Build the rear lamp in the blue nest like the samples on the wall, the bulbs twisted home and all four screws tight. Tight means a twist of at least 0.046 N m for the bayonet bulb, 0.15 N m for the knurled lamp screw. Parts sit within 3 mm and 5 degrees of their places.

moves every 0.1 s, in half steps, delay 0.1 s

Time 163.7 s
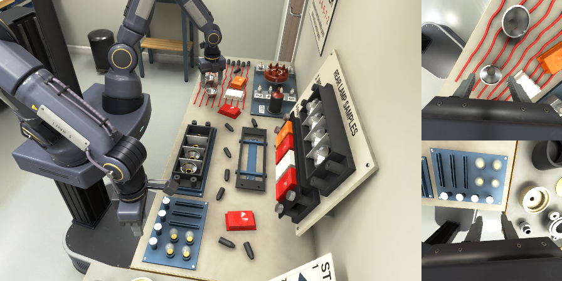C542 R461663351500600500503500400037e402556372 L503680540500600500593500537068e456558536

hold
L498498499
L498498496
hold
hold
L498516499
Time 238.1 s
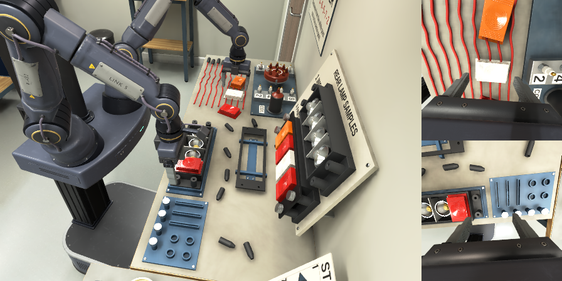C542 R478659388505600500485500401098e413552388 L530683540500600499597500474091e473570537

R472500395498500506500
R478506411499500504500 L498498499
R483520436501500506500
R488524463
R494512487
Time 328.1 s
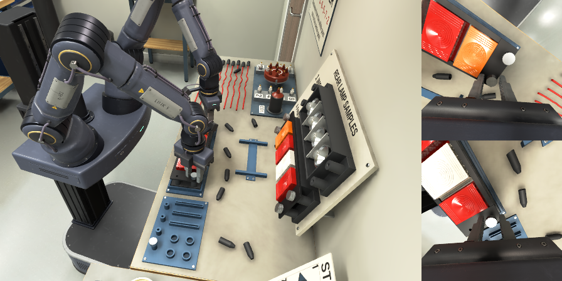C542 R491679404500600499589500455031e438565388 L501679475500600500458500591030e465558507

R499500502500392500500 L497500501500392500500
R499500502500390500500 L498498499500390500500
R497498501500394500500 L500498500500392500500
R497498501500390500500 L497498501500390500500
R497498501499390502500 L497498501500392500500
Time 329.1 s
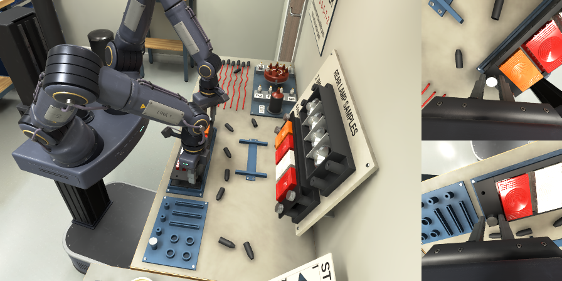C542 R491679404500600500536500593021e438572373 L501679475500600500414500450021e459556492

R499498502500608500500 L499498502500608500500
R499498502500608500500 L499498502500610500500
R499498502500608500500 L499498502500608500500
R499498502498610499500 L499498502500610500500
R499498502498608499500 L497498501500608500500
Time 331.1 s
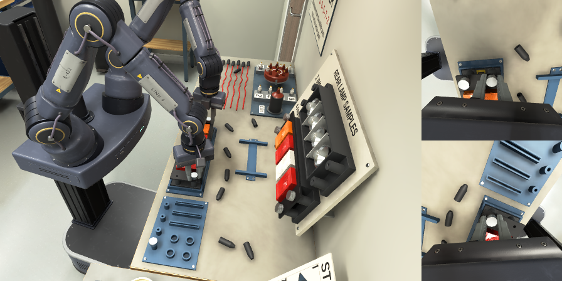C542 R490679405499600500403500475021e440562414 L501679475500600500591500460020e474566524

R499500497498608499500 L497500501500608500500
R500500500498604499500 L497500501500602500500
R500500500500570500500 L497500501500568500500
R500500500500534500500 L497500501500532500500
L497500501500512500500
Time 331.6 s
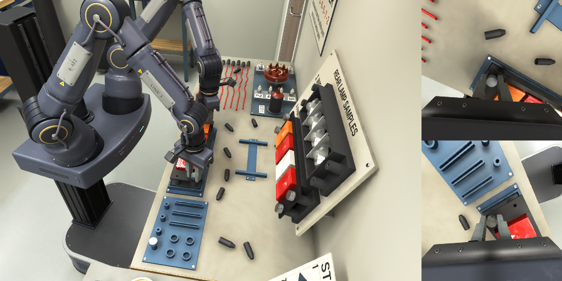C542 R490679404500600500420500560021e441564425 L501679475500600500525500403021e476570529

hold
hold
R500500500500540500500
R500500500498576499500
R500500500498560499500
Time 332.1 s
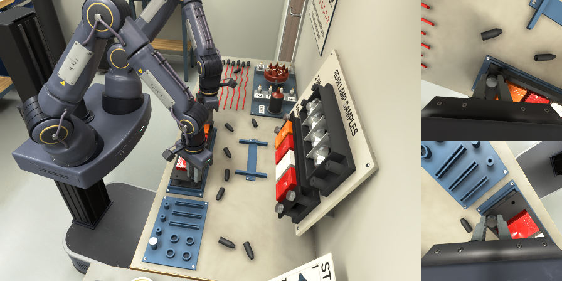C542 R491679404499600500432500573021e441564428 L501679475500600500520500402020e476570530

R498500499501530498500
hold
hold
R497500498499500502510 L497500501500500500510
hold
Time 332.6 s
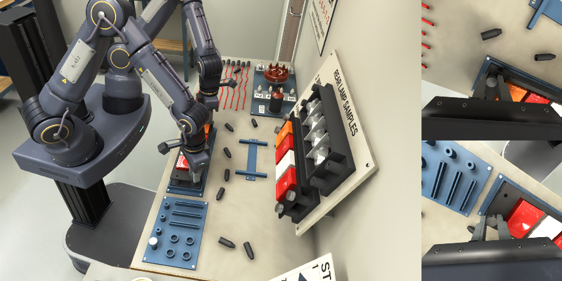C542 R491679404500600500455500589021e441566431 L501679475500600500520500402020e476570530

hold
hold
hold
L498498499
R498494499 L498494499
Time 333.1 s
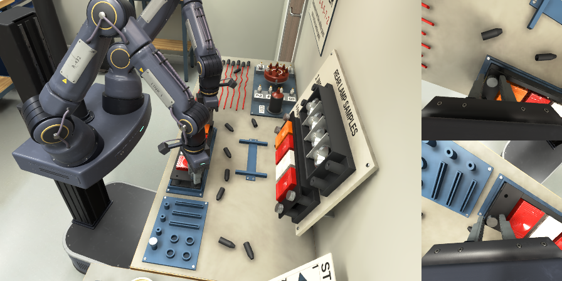C542 R491679404500600500455500590031e442566431 L501679475500600500520500402030e476570530

R497474498 L496472499
R494454494501496498503 L493450500500496500500
R485454476501468498500 L486450500500474500500
R475466455500438500500 L483464501500446500503
R468480436500422500500 L483480501500426500500
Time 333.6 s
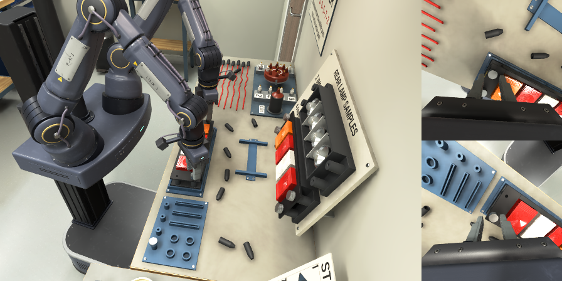C542 R489672402500600500446500584034e437561428 L499671475500600499529499404030e470565531

R464490423500412500500 L484490502500410500500
R461496421499408502500 L484494502500406500500
R462498424500410500500 L484494502500406500500
R461498426500408500500 L484494502500404500500e487490491
R462498424498408499500 L482496502502404501500
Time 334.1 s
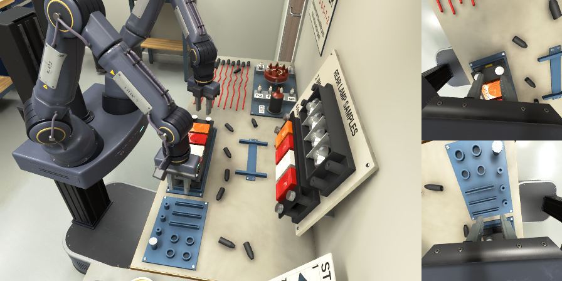C542 R479669380500600500401500511034e428555402 L495668476501600500593499463033e463559528

R461500421500408500500 L481498504500404500500
R459502420499410502500 L482498502500404500500
R462508427499410502500 L482498502500404500500
R467516435500408500500 L481500504500404500500
R476524450500410500500 L483502503500406500500
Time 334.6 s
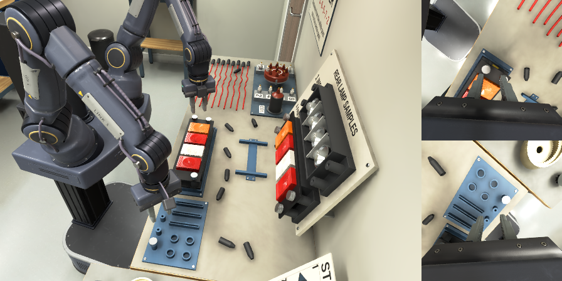C542 R469670359500600500428500431034e421556384 L490668477500600500586499551033e458556524

R481530463498414499500 L486506503500406500500
R489530481500430500500 L489508502500406500500
R494524494500448500500 L492508502498408499500
R498512499498472499500 L493506503498428499500
L496504502500446500500
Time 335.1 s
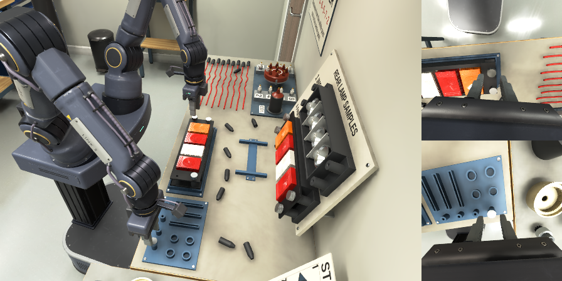C542 R466677352500600500482500402034e421559377 L488669477501600500523500597033e456554521

R499498502500500500500 L499502502499470502500
hold
L499500502
hold
hold
hold
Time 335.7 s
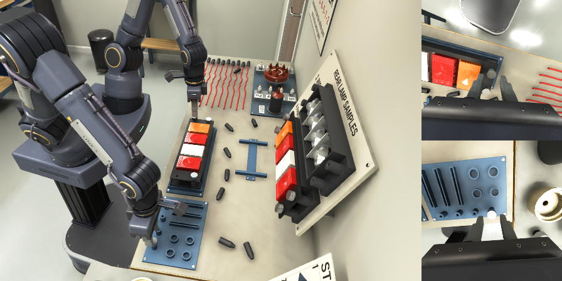C542 R466678352500600500486500401034e421559377 L488670477500600500497500600033e456554520

L497500501
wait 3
R497516501
R497532501
R497538501
R499532502500500500466
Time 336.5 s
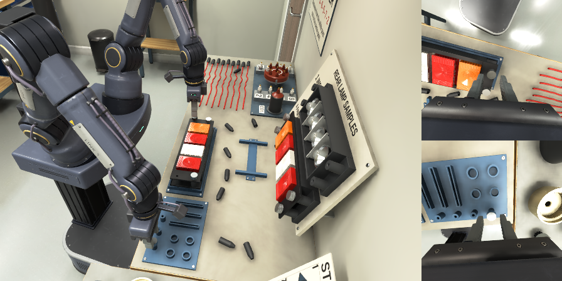C542 R466682352500600500486500401034e423561376 L487670477500600500497500600033e456554520

R499518502
hold
R497498501
hold
hold
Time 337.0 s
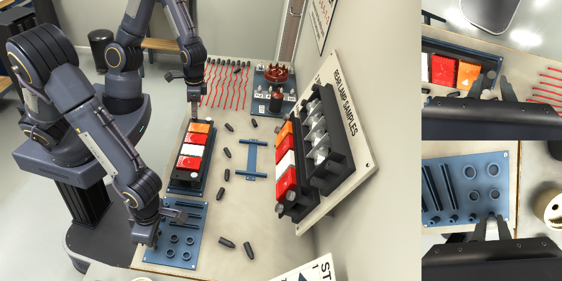C542 R466686352500600500486500401021e426563374 L487670477500600500497500600033e456554520

R499494502 L498500499501496498500
R499472502 L498500499501480498500
R499446502e472476520 L497500501500460500500
R499430509500498500500e462470525 L498502503500438500500
R501424520500488500500 L499504502500422500500
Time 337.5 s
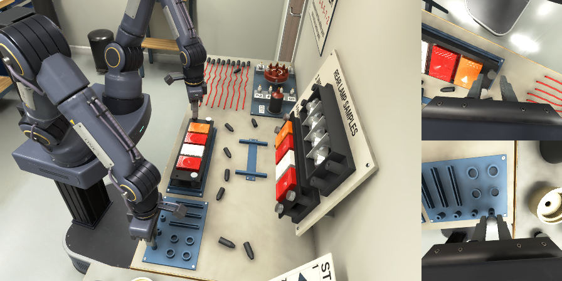C542 R466676353500600500486500401021e420558378 L487671477500600500468500595033e456554518

R504444529500456500500 L497504501498416499500
R507466536500424500500 L499504502498412499500
R506482545501408503500 L499504502500412500500
R508486553500404500500 L499504502500412500500
R511492563500404500500 L497504501500412500500
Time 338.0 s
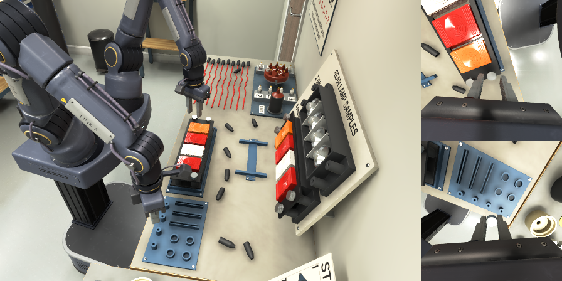C542 R468667362499600500544500410021e413555379 L487672477500600500413500549033e455553515

R512494568500406500500 L497504501500412500500e498498484
R511496567500406500500 L500504500500414500500
R511498563501404498500 L499502502500414500500
R511500560503404499500 L497502501501422498500
R509500562502404501500 L497504501501432498500
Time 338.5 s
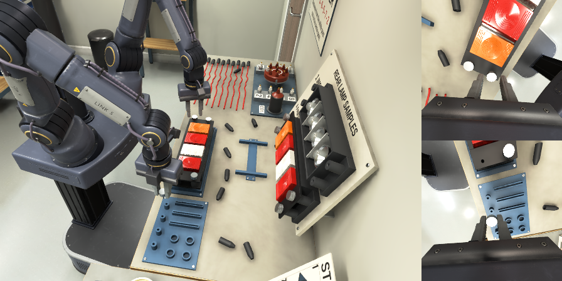C542 R471666380500600500598500480021e412555380 L487673477500600500405500469033e453552510

R508498560500406500500 L499518502498462499500e505502467
R509498559500408500500 L499532502498488499466e515508459
R511500563500406500500 L497522501e513508473
R512502565501406498500 L497506501
R509508559501408498500
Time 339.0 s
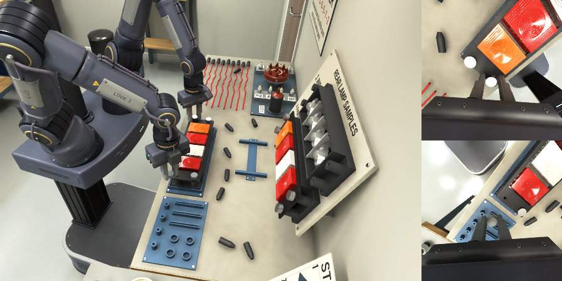C542 R474667396500600500576501565021e417556380 L487678477500600500415501447021e455553502

R507514548500412500500
R504524534500438500500
R503530521501470498500
R501522510
R498506503500498500500
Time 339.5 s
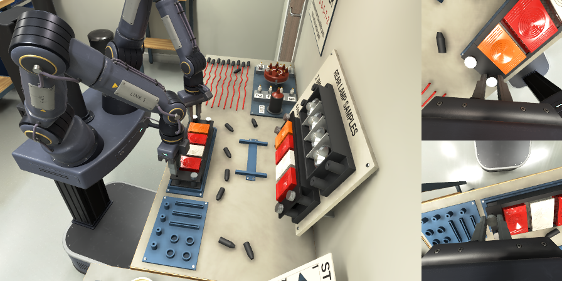C542 R476673406500600500529500596021e425560379 L487678477501600500415501447021e455552502

hold
hold
R500498500
R501502498
R504506498
R504508498
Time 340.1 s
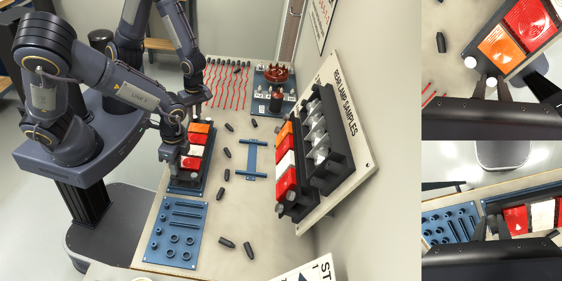C542 R476673406500600500529500596021e426561379 L487678477501600500415501447021e455552502

R501508498
R498508499
R497510501
R497510501
R499510502
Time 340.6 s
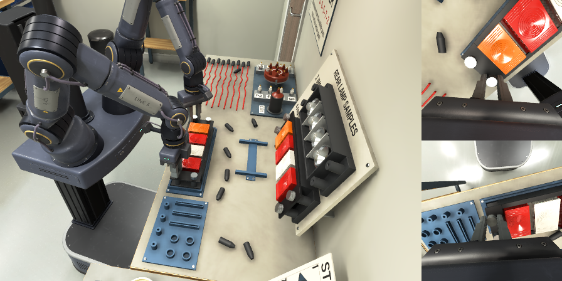C542 R477676406500600500529500596021e429562379 L487678477501600500415501447021e455552502

R497512501e510502507
R497508501
hold
R498498499
hold
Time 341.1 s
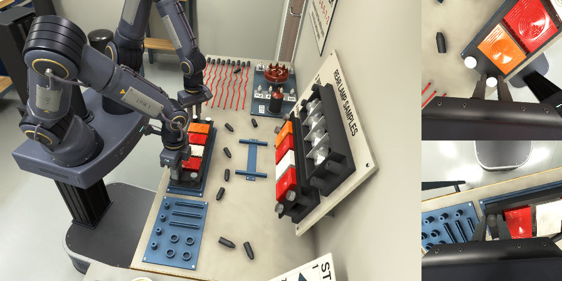C542 R477678406500600500529500596021e430562380 L487678477501600500415501447021e455552501

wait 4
R498498499500508500500 L497498501500508500500
R498498499500522500500 L497498501500522500500
R498498499500556500500 L499498502500556500500
R498498499500592500500 L499500502500592500500
R498498499500608500500 L499500502500606500500
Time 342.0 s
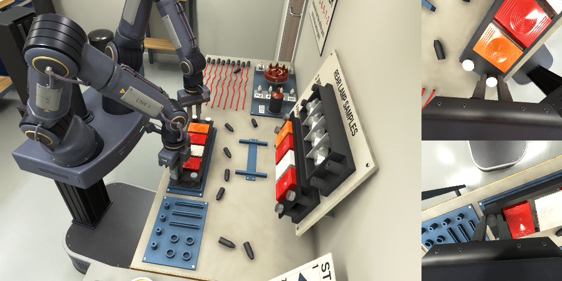C542 R477678406500600500548500588021e430562381 L487678477500600500406500466021e455553503

R498498499500610500500 L499500502500610500500
R498498499500608500500 L499500502500608500500
R497498501500610500500 L499500502501608498500
R498500499500608500500 L499500502501608498500
R498500499500610500500 L499500502503610499500
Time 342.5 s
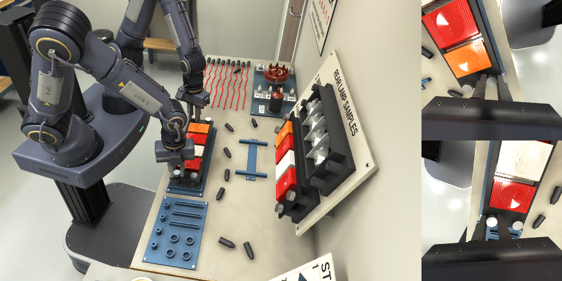C542 R477678406500600500600500504021e430559389 L487678477501600500422501563021e459554511

R498500499500610500500 L499500502503610499500
R498500499499610502500e505492547 L499500502500610500500e517512528
R498500499499610502500 L500500500502608501500
R500500500500608500500 L499500502503608499500
R498500499500608500500 L499500502501610498500
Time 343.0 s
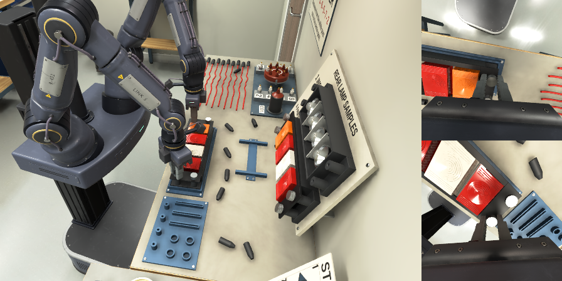C542 R477678406500600500553500415021e431556400 L487678477500600500516500599021e463557517

R498500499500610500500 L499500502500610500500
R498500499500610500500 L499500502502610501500
R498500499500610500500 L499500502501610498500
R498500499500608500500 L497500501501608498500
R498500499500610500500 L497500501503608499500e516516523
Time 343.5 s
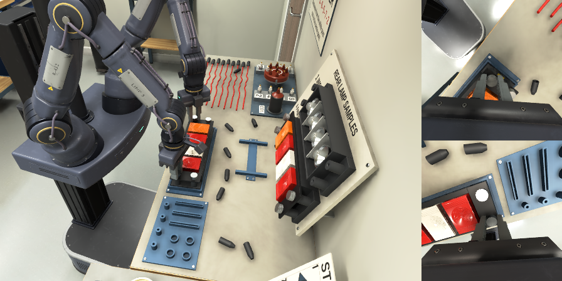C542 R477678406500600500454500411021e431556411 L487678477500600499593500536021e466560523

R498500499500608500500 L499500502501608498500
R498500499500608500500e507512558 L499500502501610498500
R498500499500610500500 L499500502501612498500
R498500499500610500500 L499500502501610498500
R498500499499610502500 L499500502501610498500
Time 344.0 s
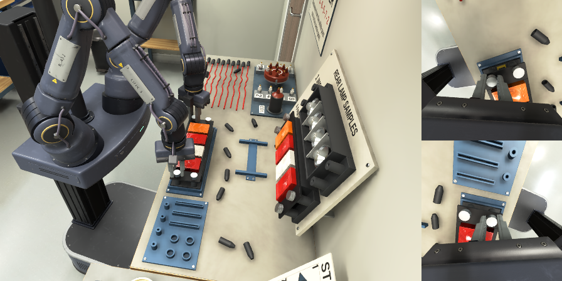C542 R477678406500600500400500494021e432558426 L487678477500600500579500438021e469564529

R497500498499608502500 L497500501501608498500
R497500498500608500500 L497500501501608498500
R497500498500602500500 L497500501501602498500
R497500498499562502500 L497500501501562498500
hold
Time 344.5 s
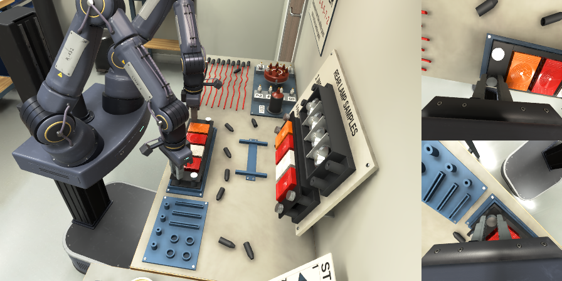C542 R477678406500600500448500585021e434564441 L487678477501600500483500401021e472568534

L497500501502502501500
R497500498500500500500
hold
R497500498500498500510 L497500501500498500510
R497500498500490500500 L497500501500492500500
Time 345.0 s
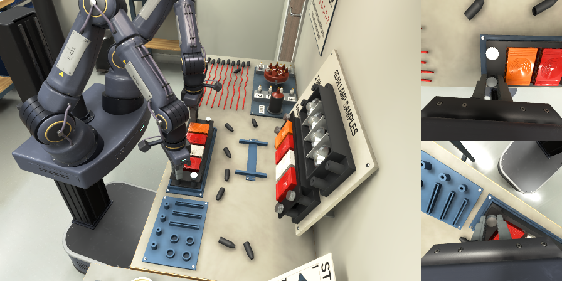C542 R477678406500600500452500587021e434564441 L487678477500600500479500402021e473569534

R497500498500478500500 L497500501502478501500
R497500498500442500500 L498500499500444500500
R497500498500408500500 L499498497501410498500e494488487
R497500501500392500500 L497498498500394500500
R499500502500390500500 L498498499500390500500
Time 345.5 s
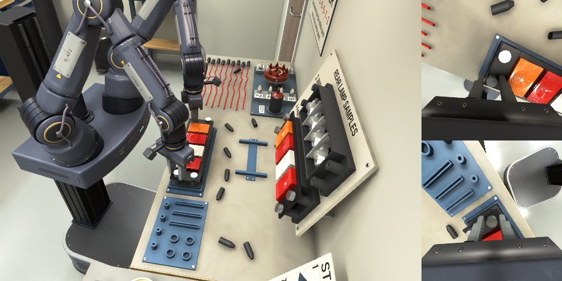C542 R477678406500600500414500552031e434561435 L487679477500600500530500405031e472567532

R497498501500392500500 L498498499500392500500
R498498499500392500500 L498498499498392499500
R498500499500392500500 L497498501500390500500
R498500499500392500500e498494456 L498498499500390500500
R498498499500392500500 L498500499500390500500
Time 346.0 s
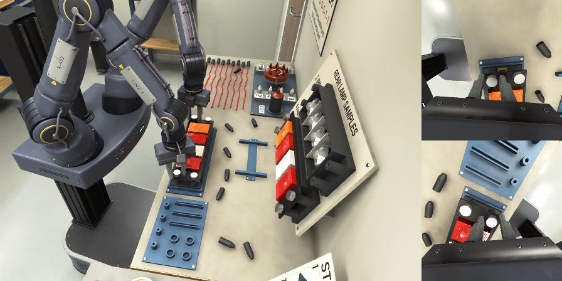C542 R477678406500600500412500452031e432557421 L487679477500600500598500478031e468562527

R497498501500392500500 L497500501500392500500
R497500501500390500500 L497498501500392500500
R497500501502394501500 L498498499498394499500
R498498499502394501500 L498498499500392500500
R498498499500392500500 L497498501500390500500e494492484
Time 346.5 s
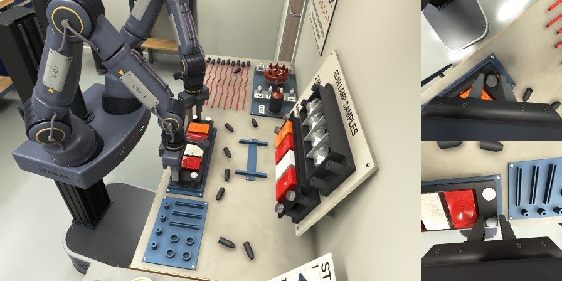C542 R477679406499600500496500400031e431556408 L487679477501600500569500572031e465559521

R498500499501390498500 L497500501500390500500
R497500501500390500500 L499500502500390500500
R497500501500394500500 L498498499498392499500
R499498502500390500500e499506468 L498498499498390499500
R498498499500392500500 L497500501500392500500
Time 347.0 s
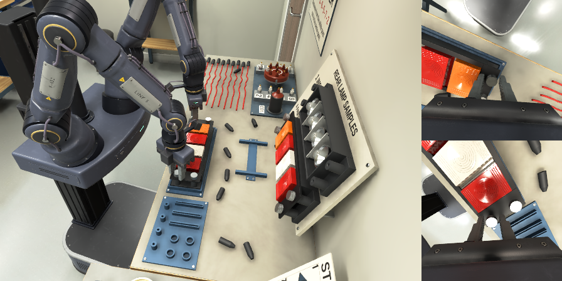C542 R477679406500600500585500447031e431557396 L487679477501600500472500596031e462556515

R498500499500392500500 L499500502500392500500
R498500499501390498500 L498498499500390500500
R497498501501392498500 L498498499498390499500
R497498501500392500500 L497498501498392499500
R499500502500390500500 L497498501500390500500e489496476
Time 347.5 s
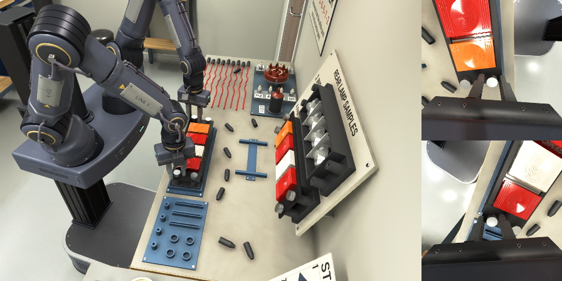C542 R477678406500600500589500545031e430560386 L487679477501600500403501524031e458554508

R499500502500392500500 L500500500500392500500
R497500501500400500469 L499500502500400500469
R497500501500444500500 L497498501500444500500
R497498501500500500500 L497498501500500500500
R499498502500554500500 L499500502500554500500
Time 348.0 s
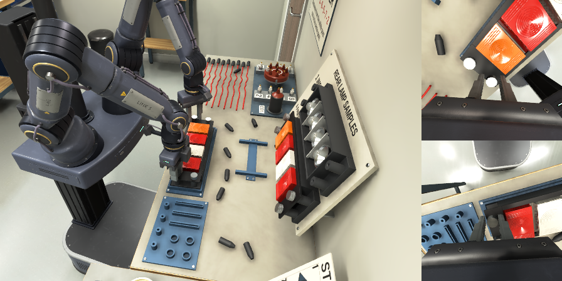C542 R477679406500600500533500594021e430563379 L487679477500600500413500451030e455553502

R498498499500594500500e501486532 L497500501500592500500
R498498499500608500500 L499500502500606500500
R498498499500610500500 L499500502500610500500
R498498499500608500500 L499500502500610500500
R498498499500610500500 L499500502500610500500
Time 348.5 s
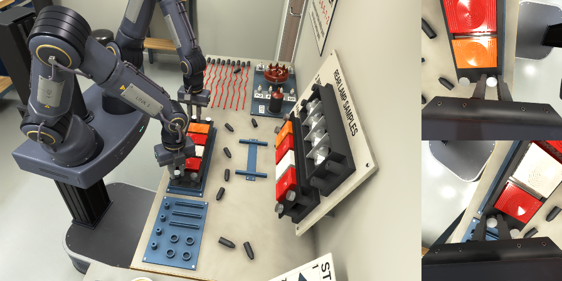C542 R477679406500600500594500534021e430560386 L487679477500600500407500537020e458554508

R498498499500610500500 L497500501501610498500
R498498499499608502500 L497500501501608498500
R498498499499608502500 L497500501500608500500
R497498501500610500500e503492545 L497500501502610501500
R497498501500610500500 L499500502502608501500
